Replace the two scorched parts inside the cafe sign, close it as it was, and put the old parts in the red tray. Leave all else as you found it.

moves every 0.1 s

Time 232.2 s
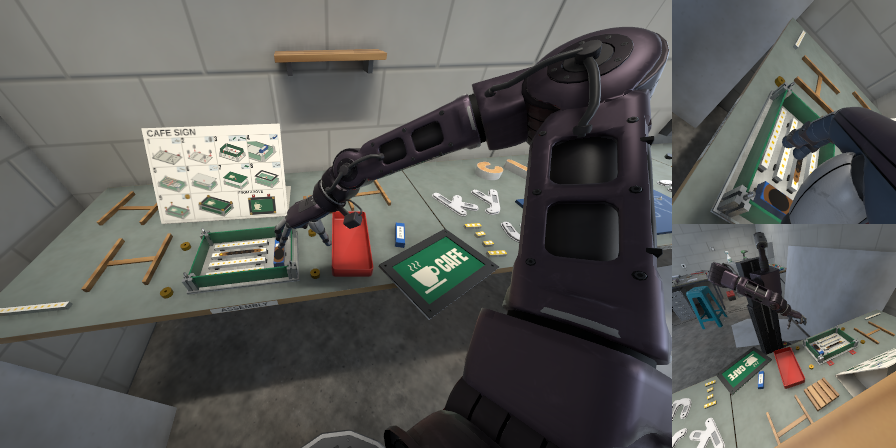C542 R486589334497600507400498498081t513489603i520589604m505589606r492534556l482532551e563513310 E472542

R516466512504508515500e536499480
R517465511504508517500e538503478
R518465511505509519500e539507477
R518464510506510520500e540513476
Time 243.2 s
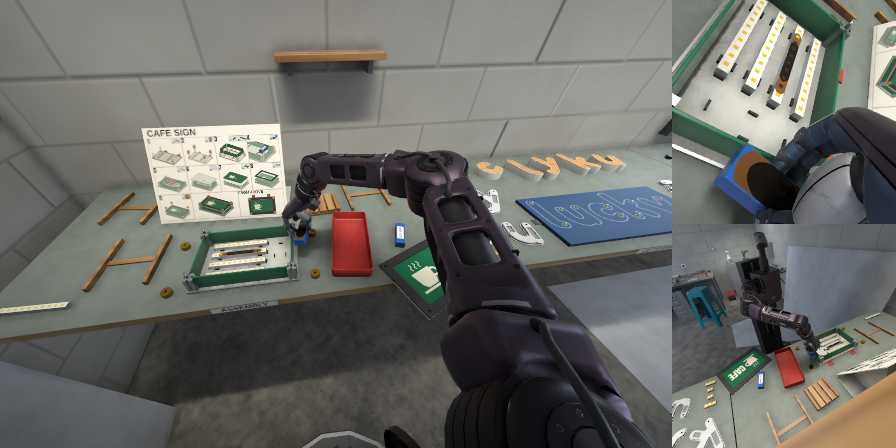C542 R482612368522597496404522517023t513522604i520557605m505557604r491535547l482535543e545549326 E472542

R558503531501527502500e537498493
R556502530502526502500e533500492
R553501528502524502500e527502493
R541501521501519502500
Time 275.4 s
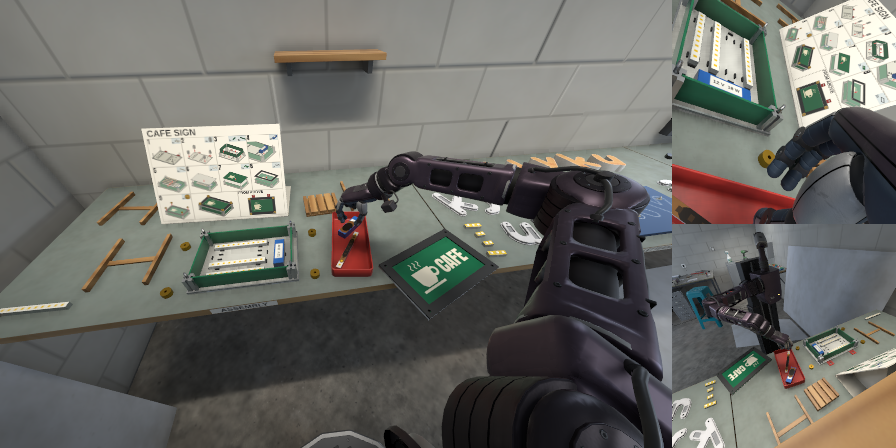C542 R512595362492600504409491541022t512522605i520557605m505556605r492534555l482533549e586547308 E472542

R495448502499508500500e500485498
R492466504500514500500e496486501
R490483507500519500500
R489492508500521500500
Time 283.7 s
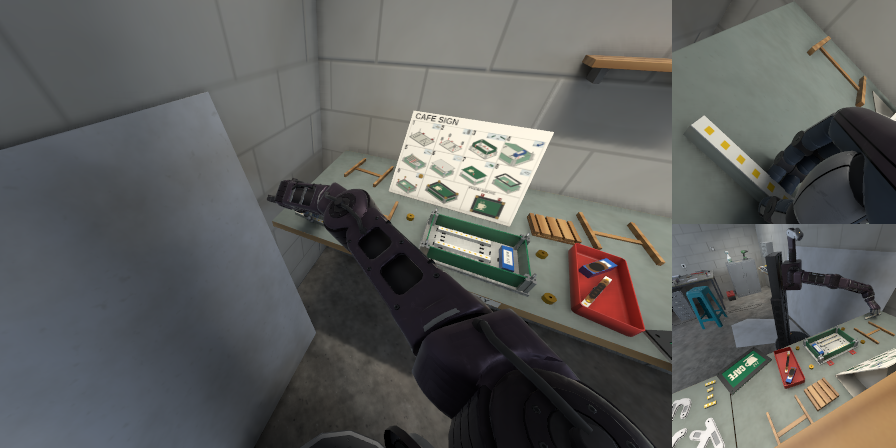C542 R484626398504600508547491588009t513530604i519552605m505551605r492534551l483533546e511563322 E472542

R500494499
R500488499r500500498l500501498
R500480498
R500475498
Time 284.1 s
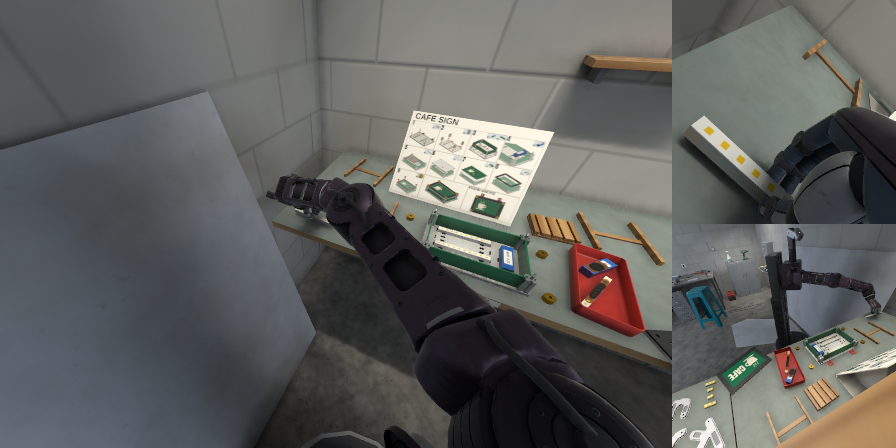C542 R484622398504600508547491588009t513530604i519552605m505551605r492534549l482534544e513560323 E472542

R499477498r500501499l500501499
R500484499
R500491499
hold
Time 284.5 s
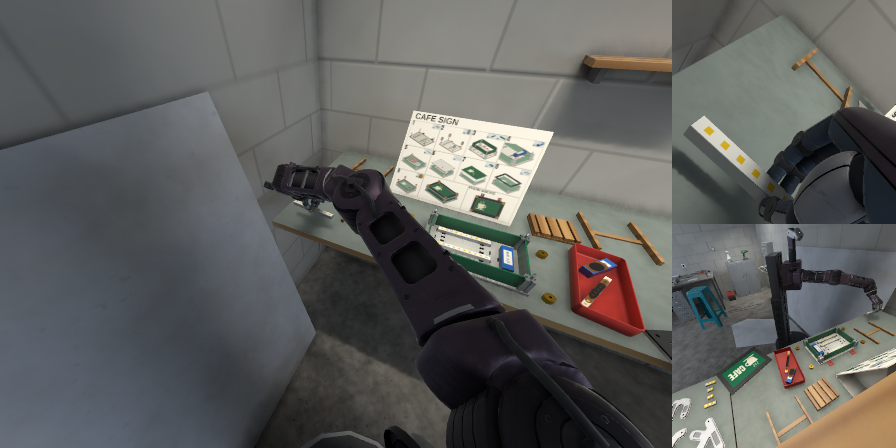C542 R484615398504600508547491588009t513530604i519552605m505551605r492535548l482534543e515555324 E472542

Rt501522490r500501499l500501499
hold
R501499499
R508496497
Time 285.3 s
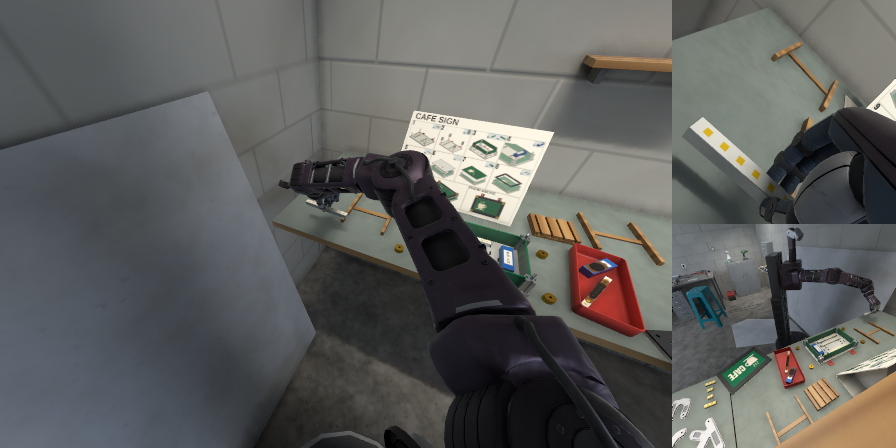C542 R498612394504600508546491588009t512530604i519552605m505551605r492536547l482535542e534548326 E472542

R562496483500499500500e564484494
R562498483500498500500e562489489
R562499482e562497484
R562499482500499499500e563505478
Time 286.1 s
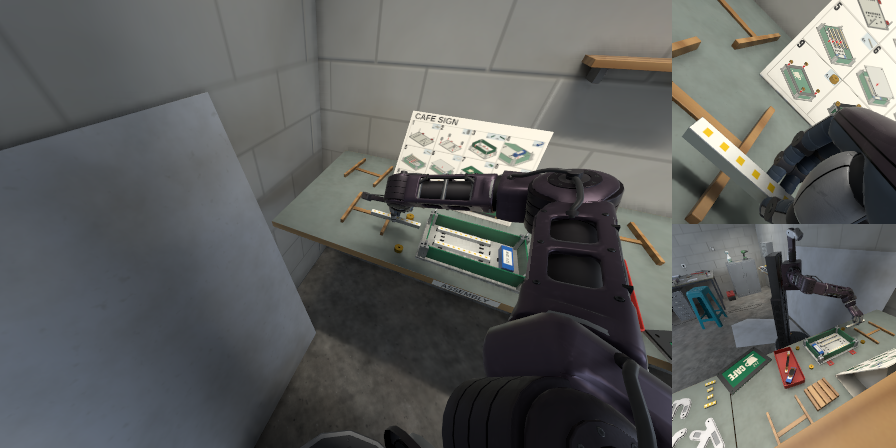C542 R547611381504600509542490590009t512530604i519551605m505551605r492536547l482535542e585548309 E472542

R562499483501499499500
R562500483
R562499483500499500500
R560499483501498500500
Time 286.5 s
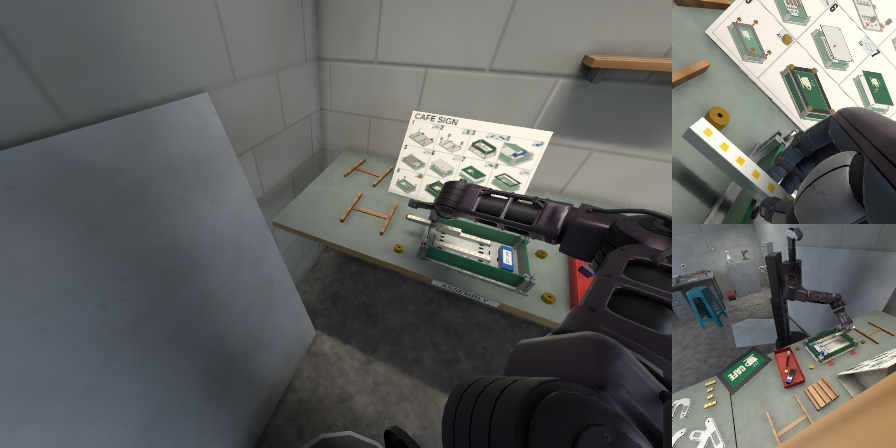C542 R577611373504599510541489591009t512530604i519551605m505551605r492536547l482535542e601554291 E472542

R556500484
R543500488
R528499492e507509482
R512499497500499499500
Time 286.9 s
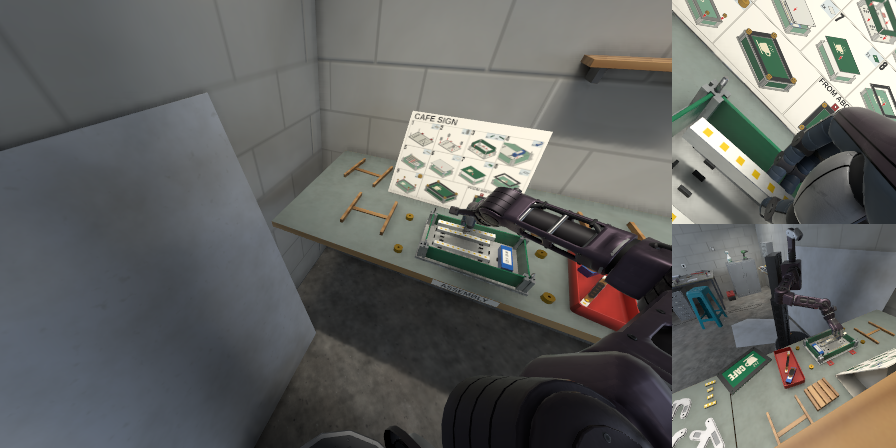C542 R596611368504599511539488591009t512530604i519551605m505551605r492536547l482535542e607559278 E472542

R503500499
hold
hold
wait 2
R498499500
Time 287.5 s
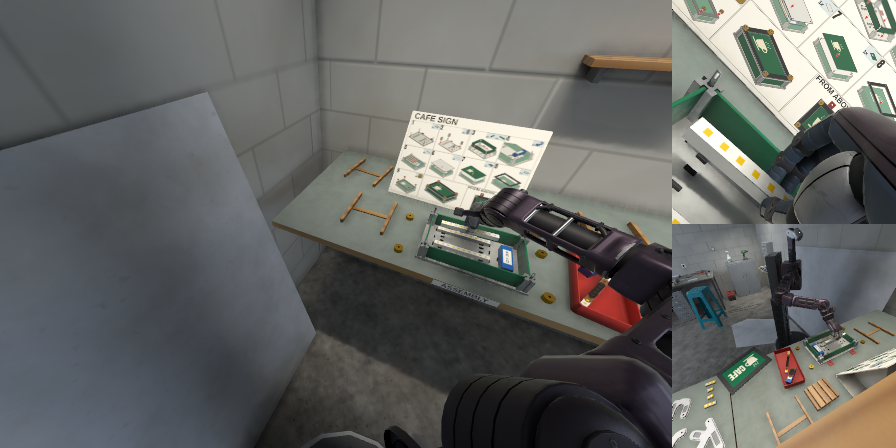C542 R597611368504599511538488592009t512530604i519551605m505551605r492536547l482535542e608560278 E472542

R498499501
hold
hold
hold
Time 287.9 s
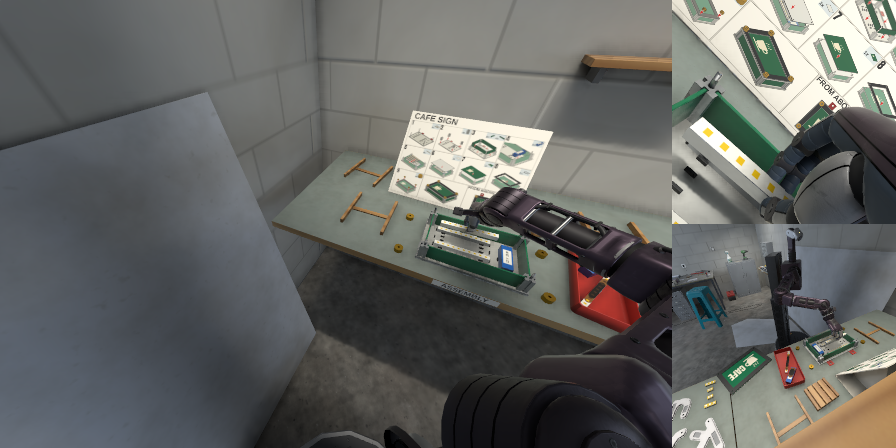C542 R597611368504599511538488592009t512530604i519551605m505551605r492536547l482535542e607559278 E472542

R499505499500501500500
R499511499
R499519500
R500524500500501501500
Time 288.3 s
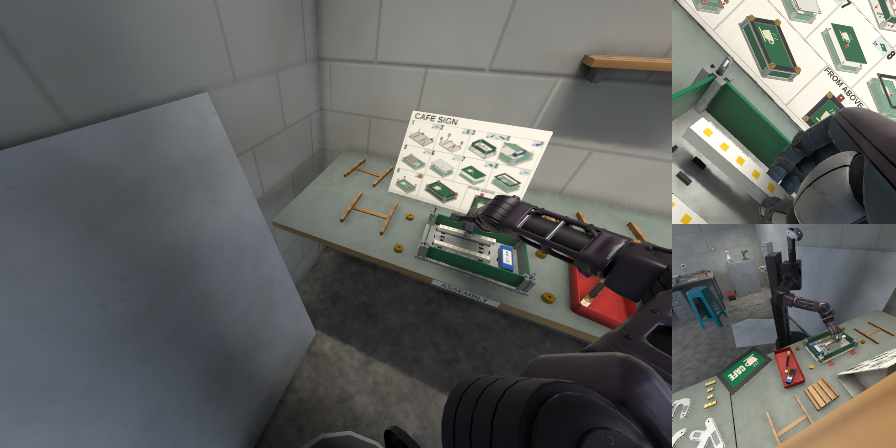C542 R597617368504599511539488591009t512530604i519551605m505551605r492536547l482535542e607559279 E472542

R499522500
R499515499501501500500
R499507499
R499501499500500500500t501521491i499488496r499501500
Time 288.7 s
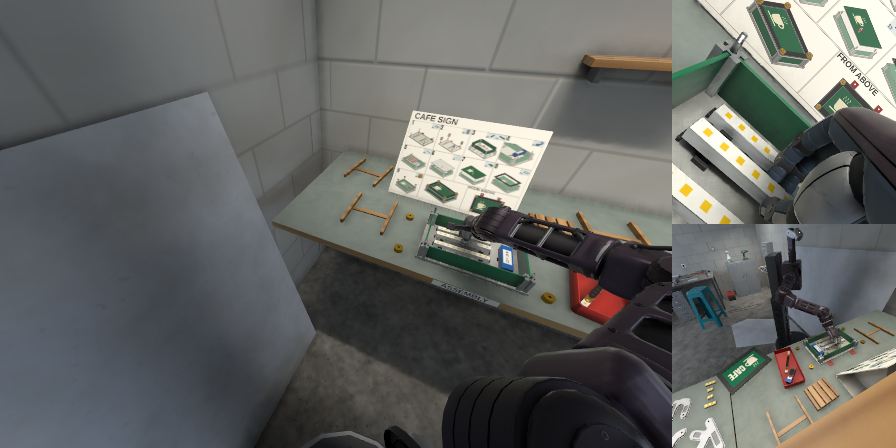C542 R597623368504599512541488591009t512530604i519551605m505551605r492536547l482535542e606558281 E472542

hold
hold
R500500500
Ri499490496e500496502
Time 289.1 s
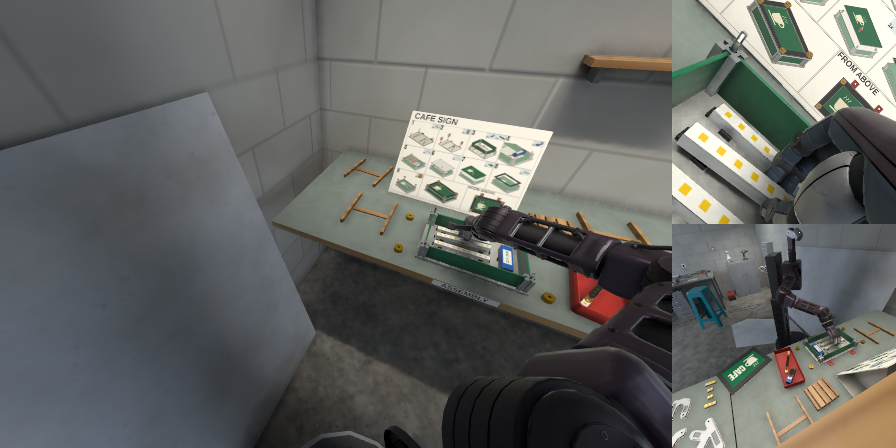C542 R597623368504599511540488591009t512530604i520550605m506551605r491536547l482535542e606558281 E472542

R499502499
R499503499
R499503500
R499504500t503522491i498492497
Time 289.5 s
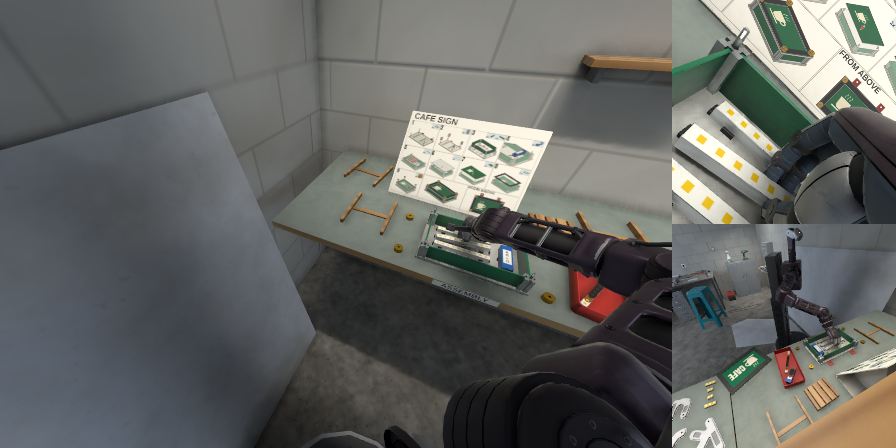C542 R597624369504599511540488591008t511530604i521550605m506551605r491536547l482535542e606557282 E472542

hold
hold
R499501500
R499499500
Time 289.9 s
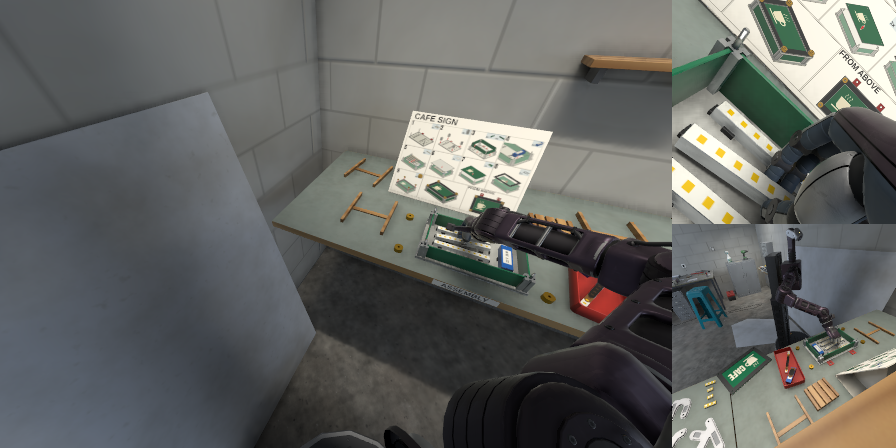C542 R597624369504599511540488591009t511530604i521550605m506551605r491536547l482535542e606557282 E472542

R499497500t504522491
R499495500
hold
R499498499
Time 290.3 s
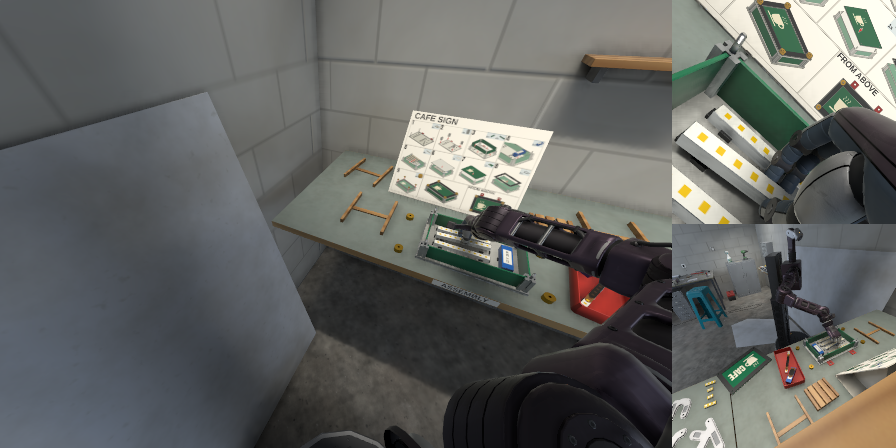C542 R597622368504599511540488591009t512529604i521550605m506551605r491536547l482535542e606557282 E472542

hold
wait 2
R500500500500505499500t504522490i498491496
R500501500500509499500
R499503500
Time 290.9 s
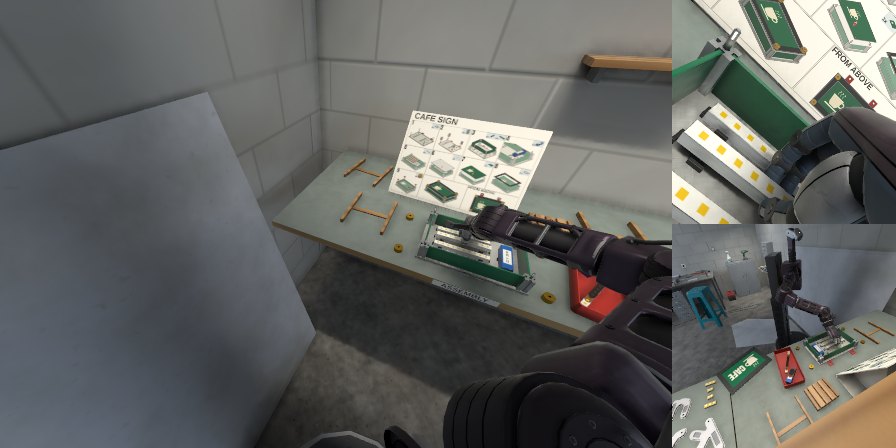C542 R597623368505599511545488589009t512529604i521550604m506551605r491536547l482535542e605557283 E472542

R499503500500502500500
R499503500
R499503499
R499502499
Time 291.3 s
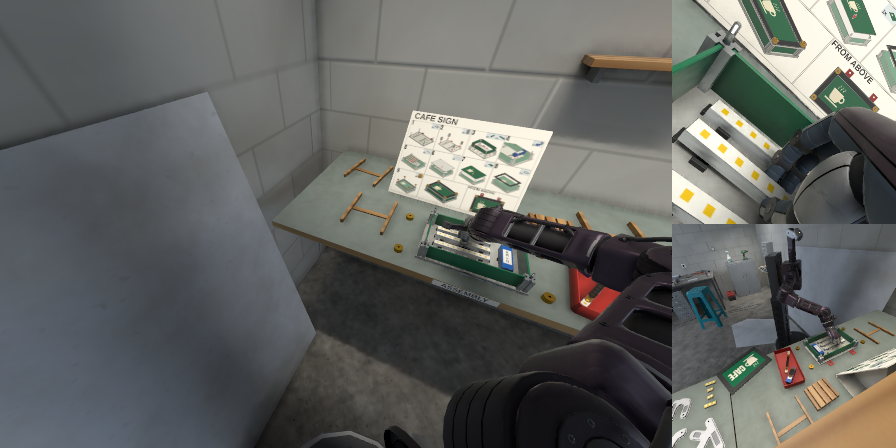C542 R597624369505599511548488587009t513530604i521551604m506551605r491536547l482535542e605557284 E472542

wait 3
R500500500
Rt503517494i498492498m499490496
Rt501506498i499497499m499497498
R499501500t500499500i500501500m500501500
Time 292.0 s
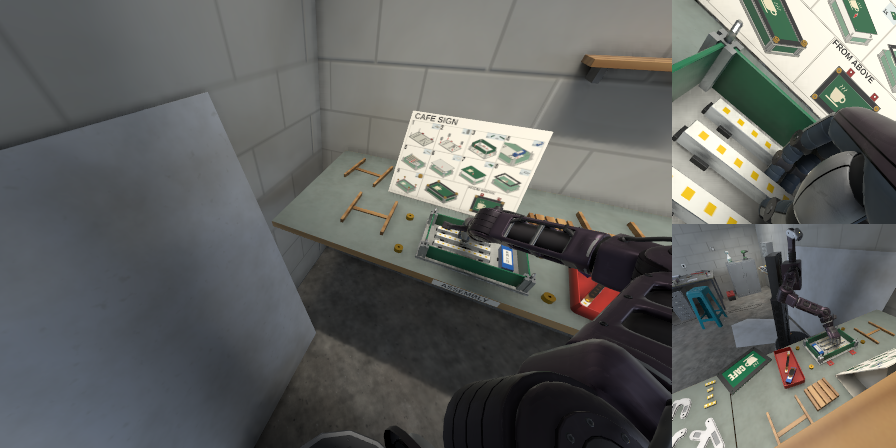C542 R598625369505599511548488587010t513529604i521551605m505552605r491536547l482535542e605557284 E472542

Rt500497500i501503500m500503500
Rt500497500i501504500m501504500
hold
Rt500497500i499500500m500501500
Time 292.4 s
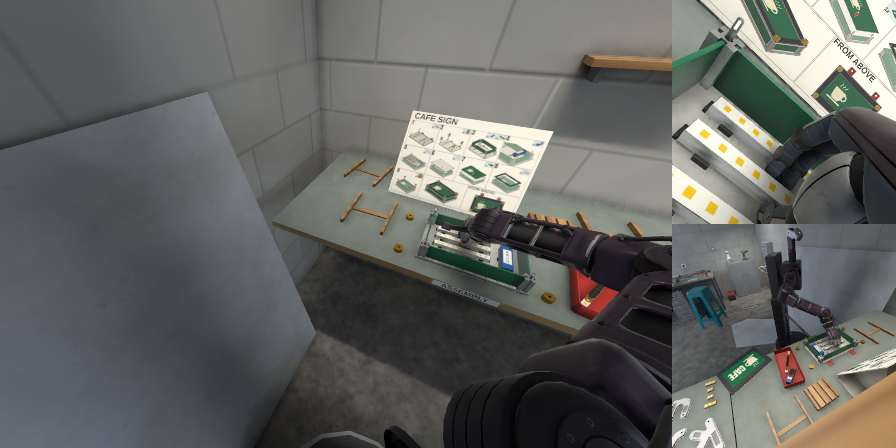C542 R598625369505599511548488587016t512526604i522555605m506555605r491536547l482535542e605557284 E472542

Rt500497500i499500500r500500503l500499501
Rm499500500r500498505l501498504
R499497500i499501500r501497504l501497504
R500495500499500500500i499501501r500498504l501499505
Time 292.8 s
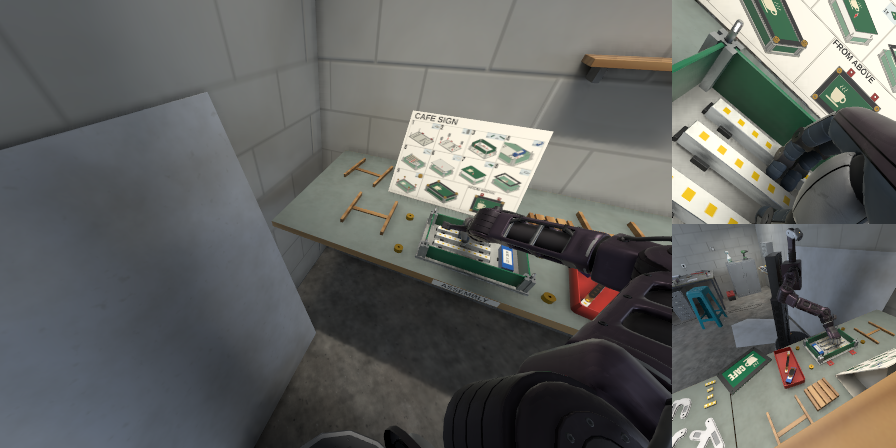C542 R597624369505599511548488587019t512524604i520555605m505555605r492534552l482533546e605557284 E472542

R500491500494499502500t500499501r500499503
R500488501490497505500m500501500r500500502
R499491501492497504500r500500502l500500502
hold
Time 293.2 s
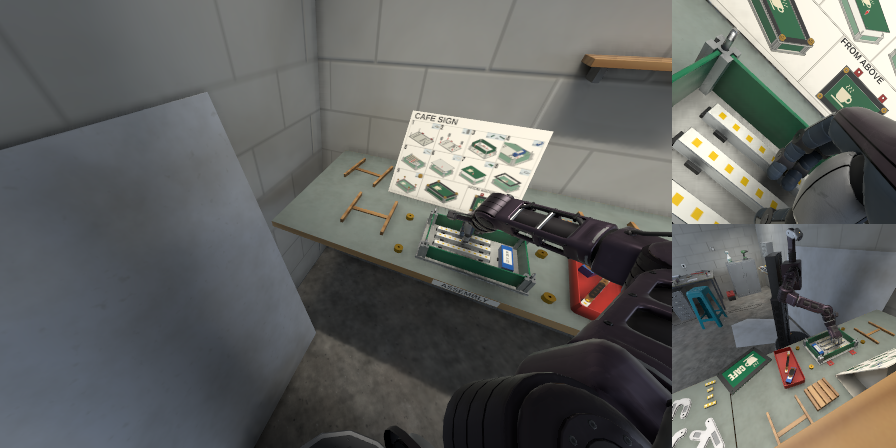C542 R598621369500600501545499589021t512523605i520556606m505556605r492534554l482533549e605556285 E472542

hold
hold
Rt500506500i500494500m500496501
hold
Rt500506500i500494500m500495500
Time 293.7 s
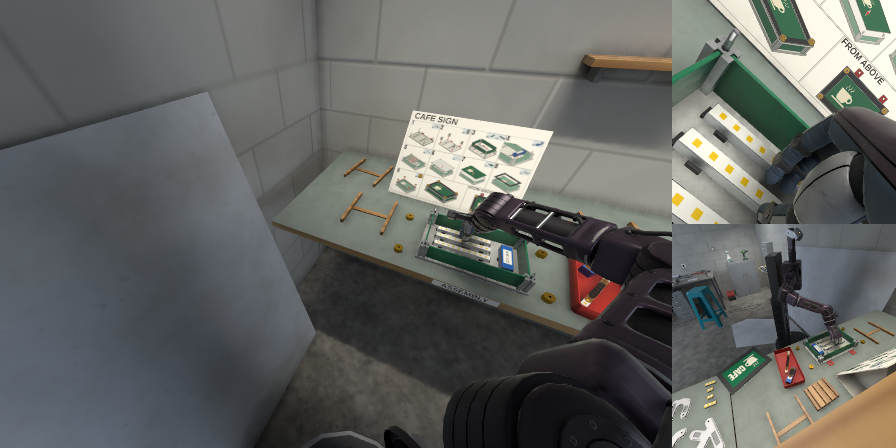C542 R598621369500600500545500589012t512527605i520551606m505553606r492534555l482533550e605556285 E472542

Rt500506500i500493500m500494500
Rt500506500i500494500m500494500
Rt500506500i500493500m500495500
Rt500506499i500495499m500494499
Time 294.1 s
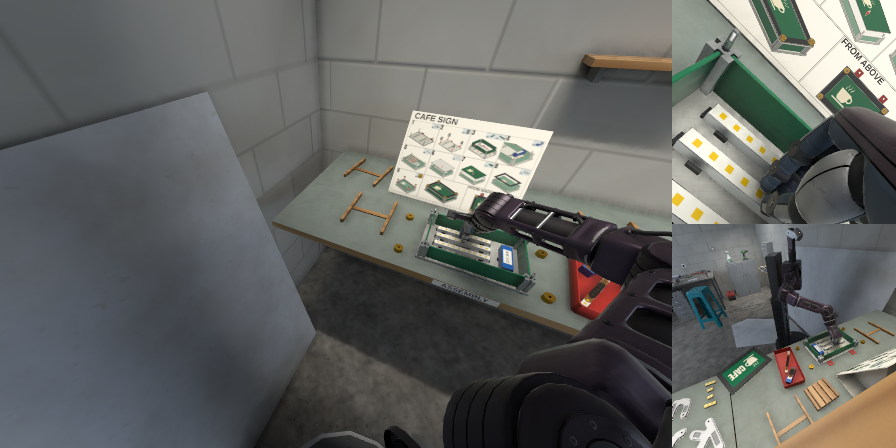C542 R598621369500600500545500589000t512534605i520544606m505547606r492534555l482533550e605556285 E472542

Rt500503499i500497499m500498499
R499501499t501510497i499494498m500495498r500500499l500500499
R499503499t502518492i497490496m499492496r500500498l500500498
R499505500t503520491i497490496m499491496r500500497l501500498
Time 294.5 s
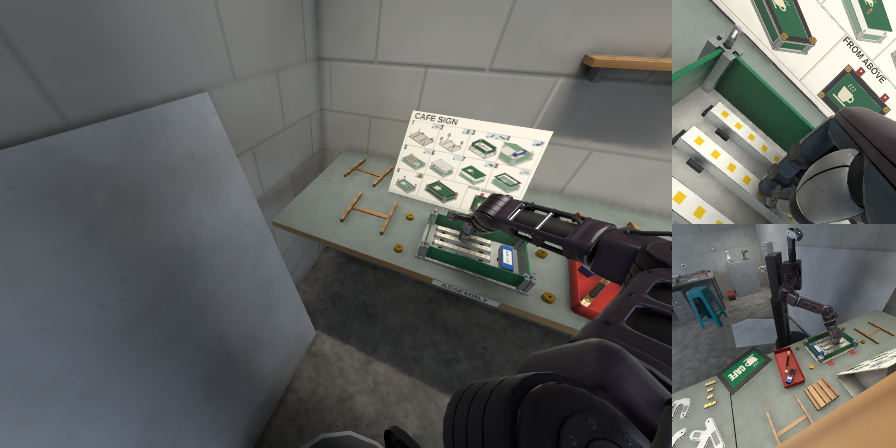C542 R598622369500600500545500589000t512538604i520541605m505543604r492534554l482533549e604556285 E472542

R499506500t502510496i498495498m500496498l501501498
R499507499t501501500i499499500m501500500r500500498l501501498
R500509499t502511496i498495498m500495498r500500498l500500498
R500512499t504521489i497490495m499490494r500500498l500500498
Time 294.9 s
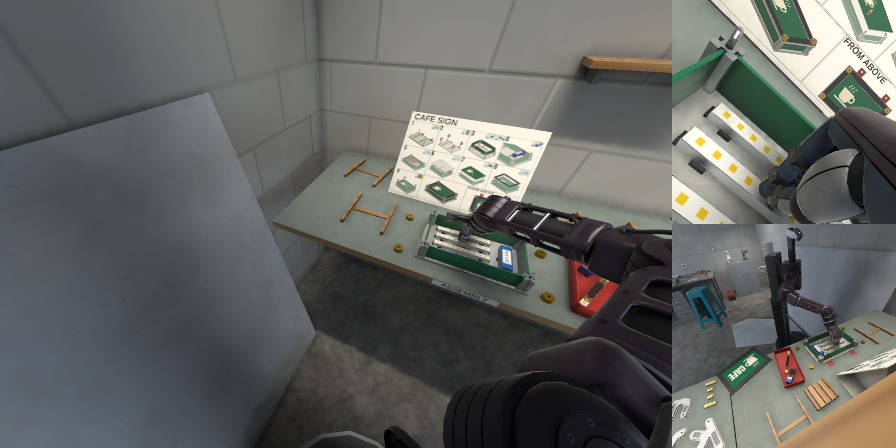C542 R598622370500600501545499589000t511539603i519540605m505544605r492534552l482534546e604556287 E472542

R500514499t505526485i496487493m499487492r500500498l500500498
R501515499m500488493r500500498
R500515498t504520488i496490495r500501498l500501498
R500510496r500501498
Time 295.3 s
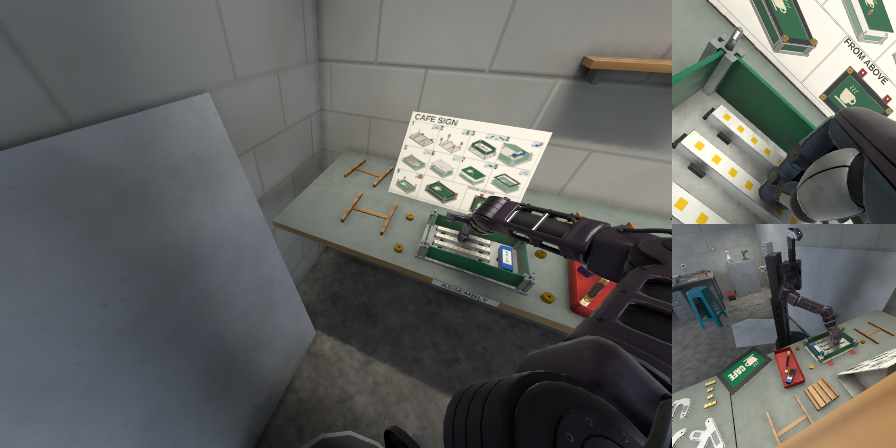C542 R598623370500600502545498589000t513545601i519538604m504541603r492534549l482534544e604556287 E472542

R500504496
R500499498r500501499l500501499
R501494498
R500491498499500500500r500501499
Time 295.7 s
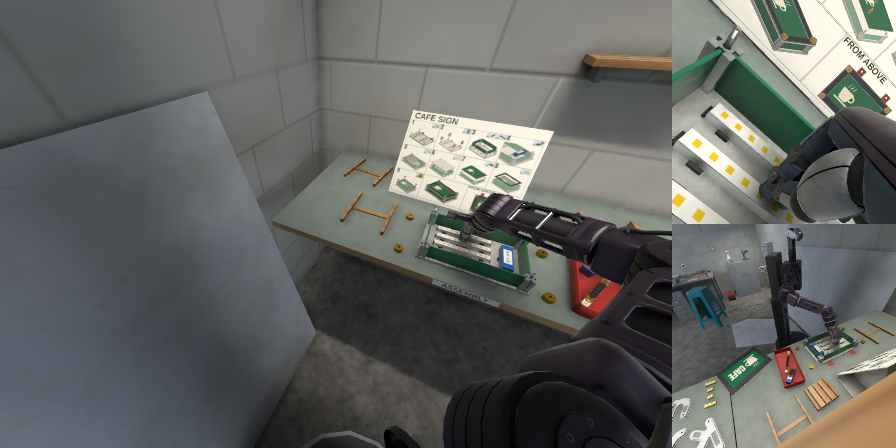C542 R598622369500600500545500589000t513545601i519539604m504541603r492535548l482535543e604556285 E472542

Rt503516491i497490495m500492496r500501499l500500499
Rt501508496i499495498m500496499r500501498l500501498
Rt500499500i501499500m501501501
Rt499495501i502502501m502503502l501500500
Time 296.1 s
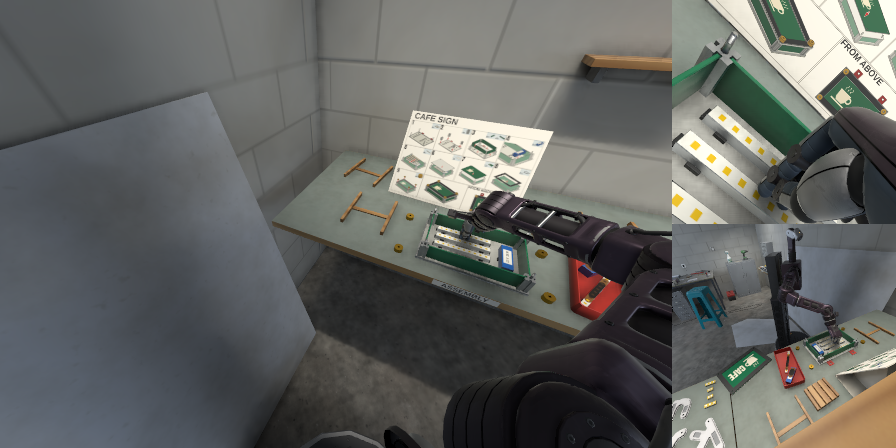C542 R598620369500600500545500589000t513544602i521540605m504541604r492536546l481536541e605556285 E472542

R499495499t498496500r500500502l501499502
R499488499r500499504l501498503
R499483500i501500500l500498503
R500482500t497497500m500502501l500499503
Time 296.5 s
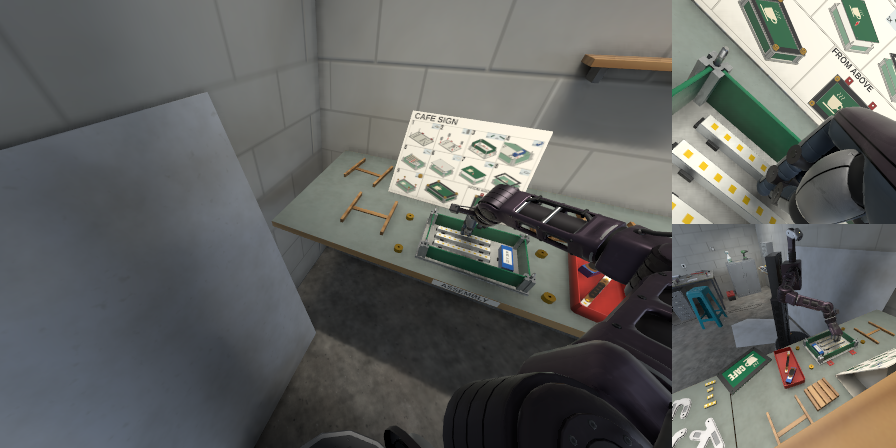C542 R597615369500600500545500589000t513542601i522540605m504541604r492535549l482534544e605556284 E472542

R499486500i501501500r500500501
R499493499r500500501
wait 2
Rt496498500m499503502
Rt496497500i503506502
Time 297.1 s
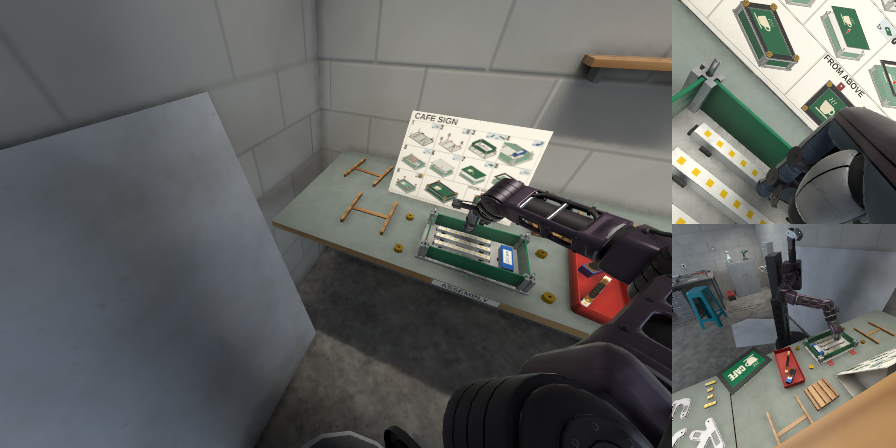C542 R598613369500600500545500589000t513541600i521539605m504540603r492535550l482534546e606556283 E472542

Rt496486503i504516504m500510504r500498503l501499501
Rt495472504i504533503m499525506r499498523l502496511
Rt494458503i500540500m498541505r497518546l501503533
Rt499458498i497531497m499538499r496549548l496530543
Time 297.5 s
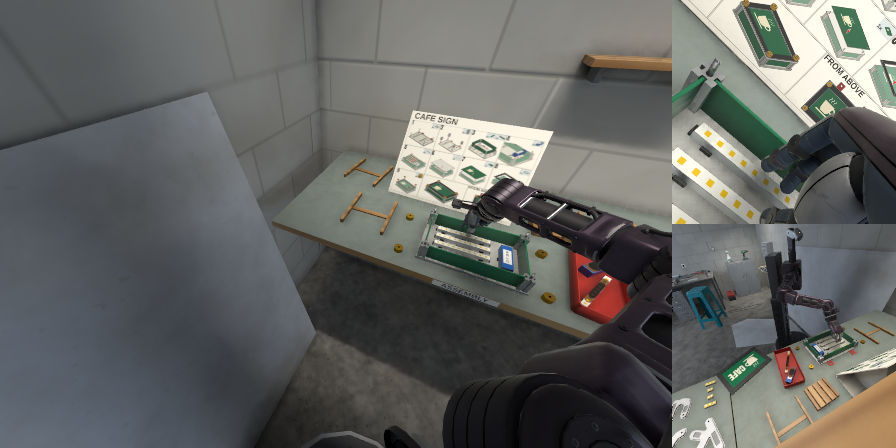C542 R598613369500600500545500589035t508518605i525566609m503563610r491532573l483529559e606556283 E472542

Rt502471497i497520497r498557529l494556529
Rt503486498i498512497m500510497l494551508
Rt501496499i497509497m500506498r501515499
Rt501500500i497505498r501505499l499509496
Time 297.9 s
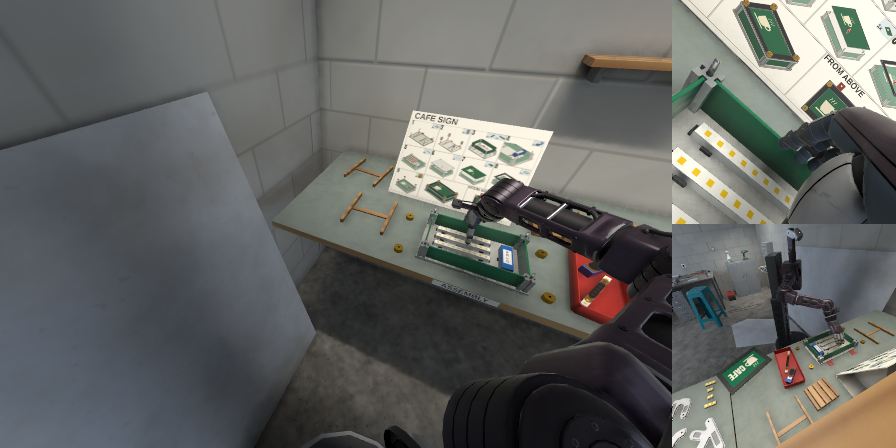C542 R598613369500600500545500589081t510490602i522588605m502588607r489588603l477583588e606556283 E472542

R499498500t501511502i497493501m501495499r500494499l500493503
R499492500t502519502i498485502m501489500r500490499l500489504
R499483500i499485501r500490499l500490504
R499471499t501512500i499490500m500489500r500488500l500490501
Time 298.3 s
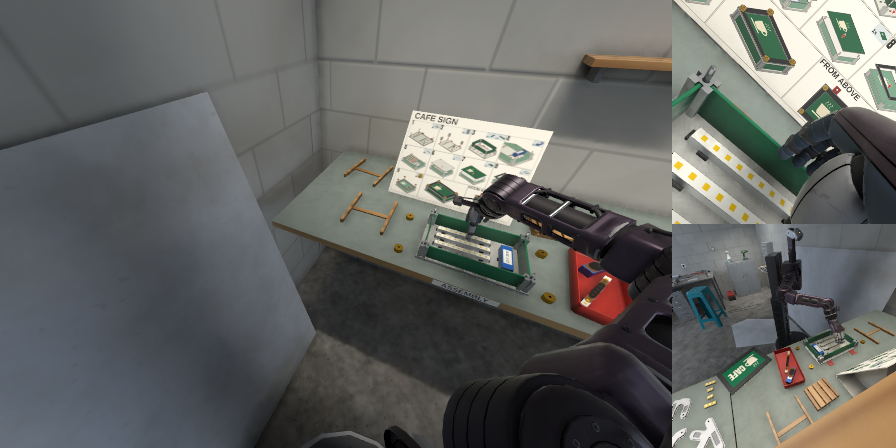C542 R598611369500600500545500589065t511502604i518578606m503582606r489580602l477576591e606556283 E472542

R499464499t501509500i499492499m500489499r500487500l500487500
R499469499t501508500i499490499m500489499r500488500
R499480500t501508501i500489500m500488500r500488500l500496500
R499490500t500506500i500495500m500489500r500495500l500498500
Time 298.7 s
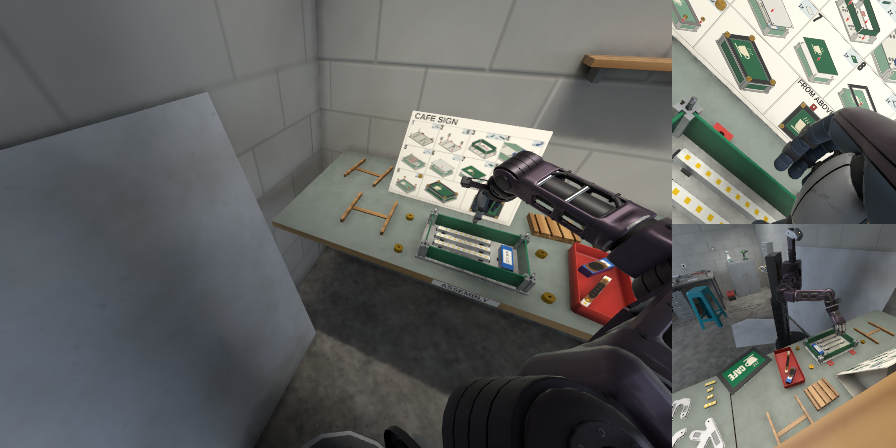C542 R598598369500600500545500589041t513514604i517566605m503569605r490566602l477563592e606555282 E472542

R499496500t500502500i500495500m500495500r500495500
Ri500499500r500498500
Rt500508498i500494499m500499499
Rt500501500i500499500m500499500 B500500499
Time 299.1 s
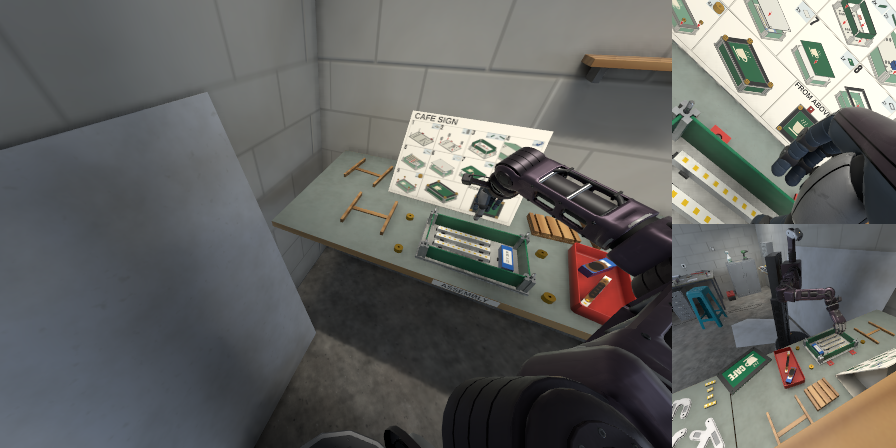C542 R598596369500600500545500589030t513518604i518560605m503562605r490560602l477562592e606555282 E472542

Rt501512498i500494499m500496500 B498498493
Rt500499500i500501500m500500501 B494496483
Rt500497500i500502500m500499500 B490493472
Rt499494501 B487490461
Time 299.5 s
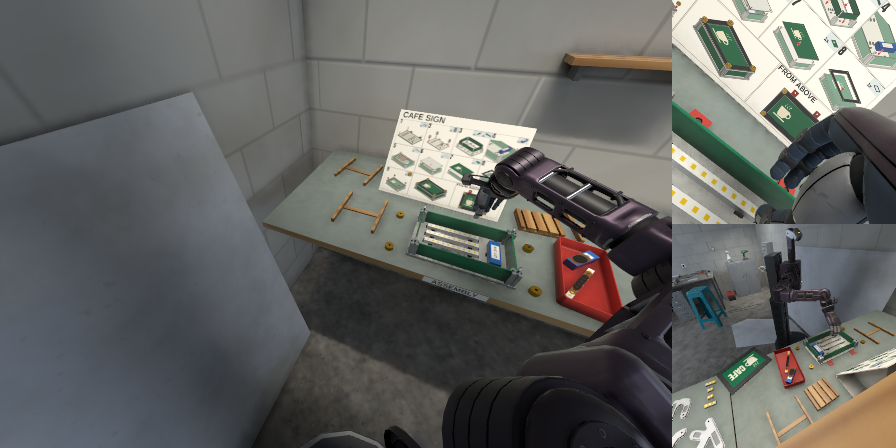C542 R598597369500600500545500589024t513523603i518558605m503560605r490560602l477562592e607555282 E472542

B484488451
B481486443
B478484436
B476483430
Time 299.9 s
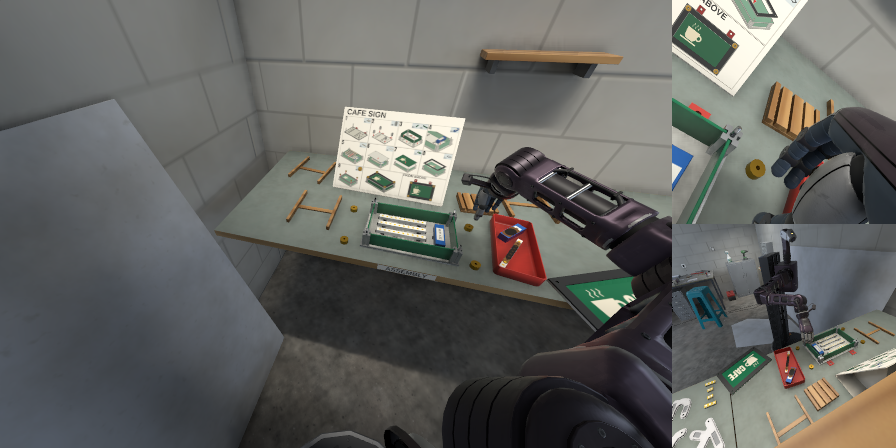C542 R598597369500600500545500589028t512519604i518560605m503559605r490560602l477562592e610555278 E472542

B474483426
B473482422
B473482422
B474483425
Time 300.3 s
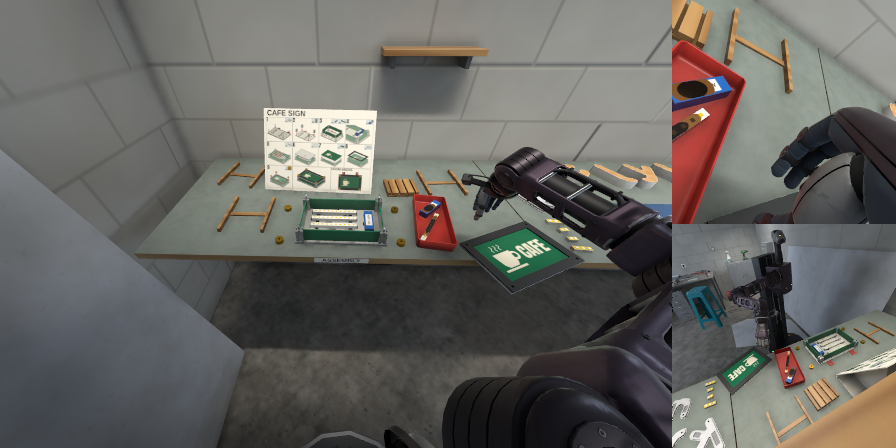C542 R597597369500600500545500589028t512519604i518560605m503559605r490560602l477562592e606555282 E472542

B475483426
B477484430
B479485437
B481486444
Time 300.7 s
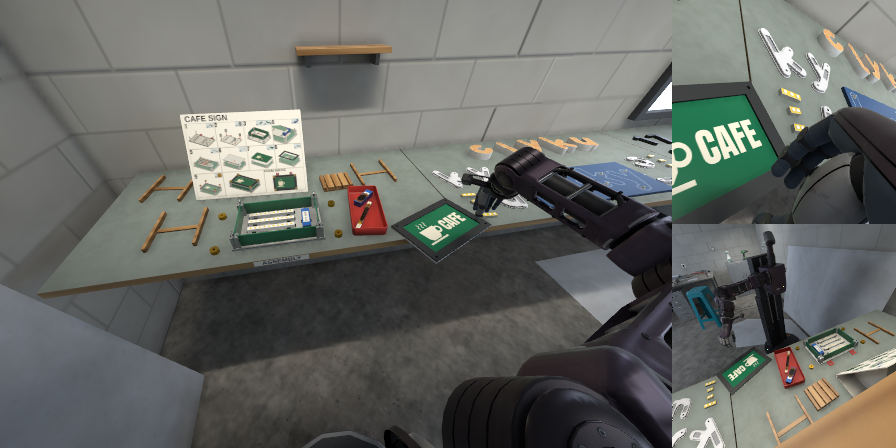C542 R597597369500600500545500589028t512519604i518560605m503559605r490560602l477562592e608555279 E472542

B484488452
B487491462
B491493473
B495496484
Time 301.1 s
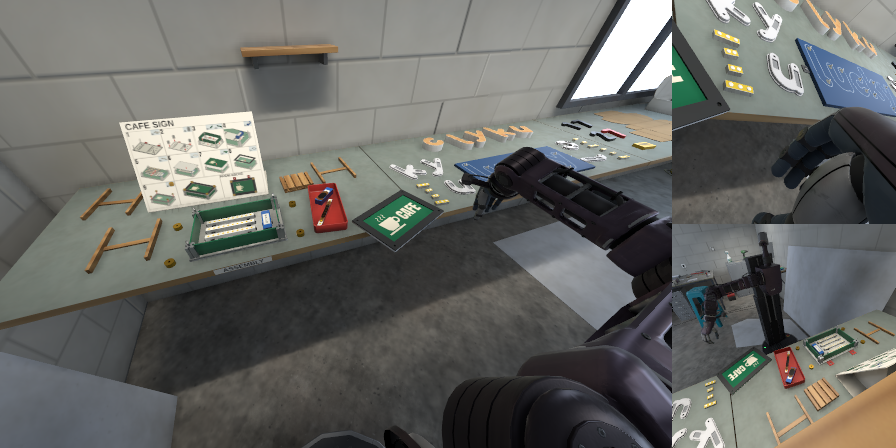C542 R597596369500600500545500589028t512519604i518560605m503559605r490560602l477562592e605555283 E472542

hold
hold
hold
hold
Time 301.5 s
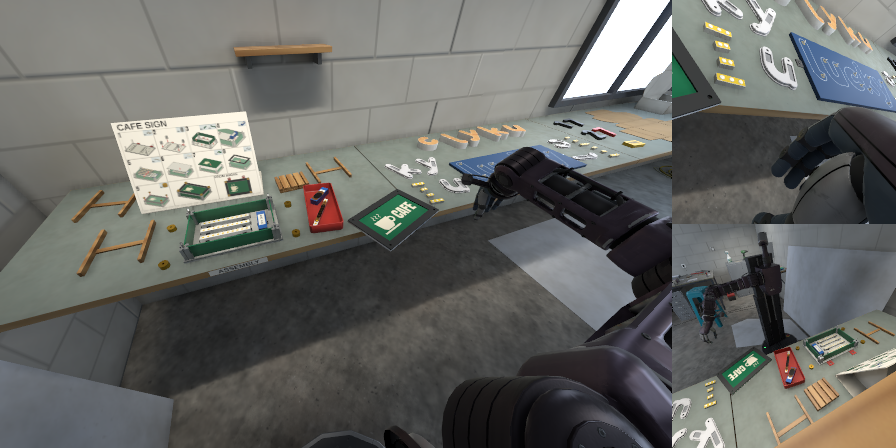C542 R597596369500600500545500589028t512519604i518560605m503559605r490560602l477562592e606555282 E472542

hold
hold
R500500500500499498500
R501503500499498494500
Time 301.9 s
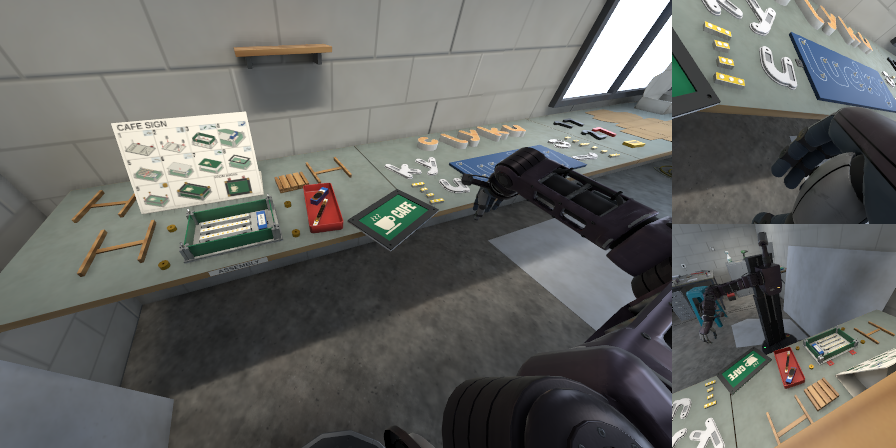C542 R598597369500600500545500589028t512519604i518560605m503559605r490560602l477562592e606555282 E472542

R504507500498496489500
R507509500496494484500
R509511500495492480500
R510511500494490475500
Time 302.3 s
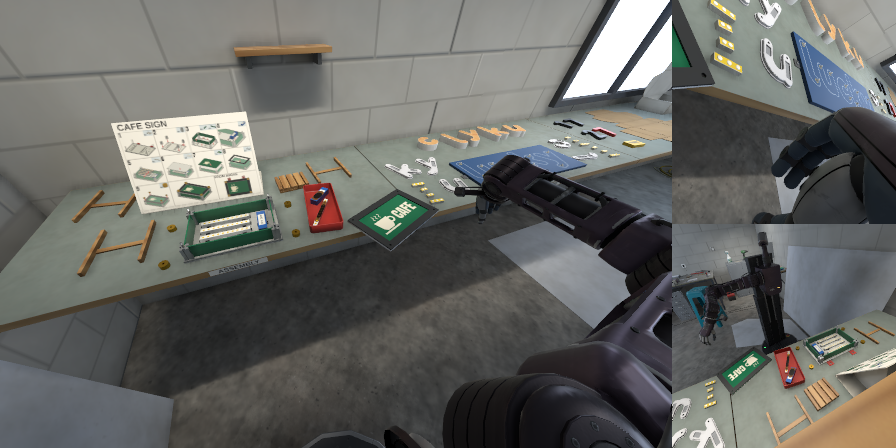C542 R601600369522597496537496593028t512519604i518560605m503559605r490560602l477562592e605555284 E472542

R511511501494488470500
R511510503493485466500
R509508504492482462500
R505506506491480459500
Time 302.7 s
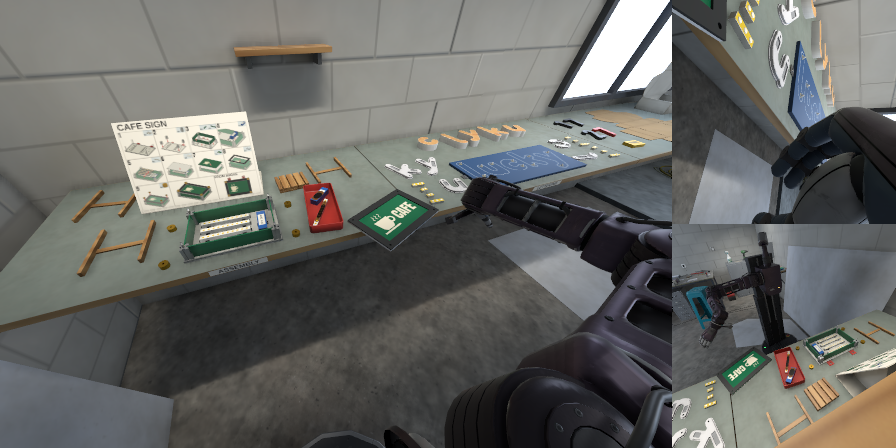C542 R607604370561579495517493598028t512519604i518560605m503559605r490560602l477562592e603555289 E472542

R499504508491478457500
R492501510492476455500
R486499511493474454500
R484495513497475456500
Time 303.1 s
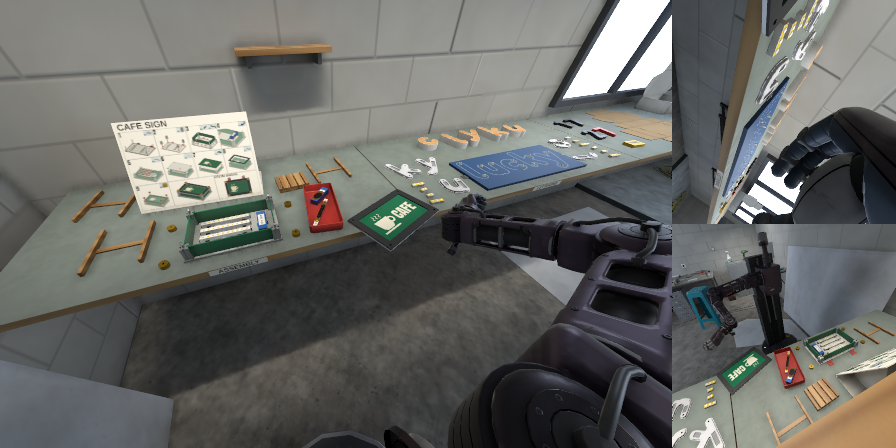C542 R607603375596520519478509597028t512519604i518560605m503559605r490560602l477562592e599556294 E472542

R487490514502476458500
R492485515505478461500
R495482514507478463500
R494482512507478464500
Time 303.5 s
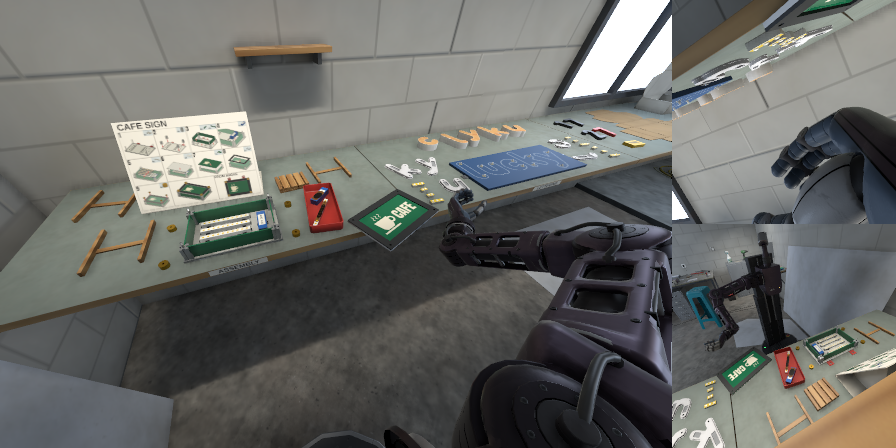C542 R602596382580464549457524587028t512519604i518560605m503559605r490560602l477562592e598559296 E472542

R491487508506478465500
R486494504504478465500
R483502499501478464500
R482509495499478465500
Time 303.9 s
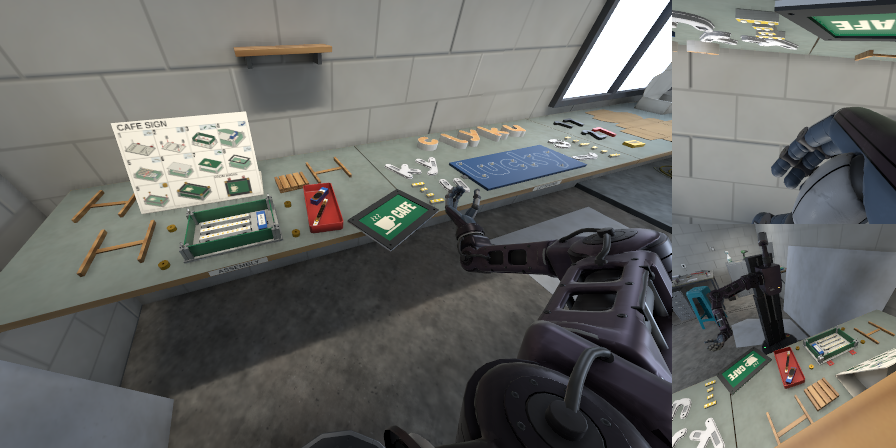C542 R596592385533431565449545573028t512519604i518560605m503559605r490560602l477562592e598560295 E472542

R483516492497479467500
R485521490496480468500
R488524487495481470500
R491526485494483472500
